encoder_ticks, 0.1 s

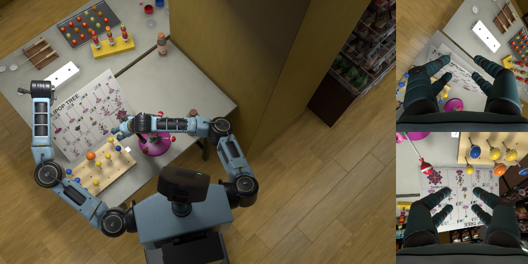R joints 75 2 -78 85 57 -69 -44, 503 171 218, 37 45 -82, -61 78 15, 37, tips 19 -27 131, 19 27 131, -19 26 131, -19 -26 131. L joints 109 47 -95 57 -98 87 -12, 638 436 353, 33 19 -93, 89 -38 24, 40, tips 19 28 131, 19 -28 131, -19 -27 131, -19 27 131. Torso joints 637. Base. Camera -233 55 1897, 36 -11 -93, -24 -97 3
2904,2076,1164,3014,2691,1264,1544,37,19,-27,131,19,27,131,-19,26,131,-19,-26,131,3283,2582,967,2695,931,3034,1912,40,19,28,131,19,-28,131,-19,-27,131,-19,27,131,637,0,0,2048

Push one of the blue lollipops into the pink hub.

2865,2018,1066,3022,2566,1295,1589,38,19,-28,131,19,27,131,-19,26,131,-19,-26,131,3283,2581,967,2695,931,3034,1913,40,19,28,131,19,-28,131,-19,-27,131,-19,27,131,637,0,0,2048
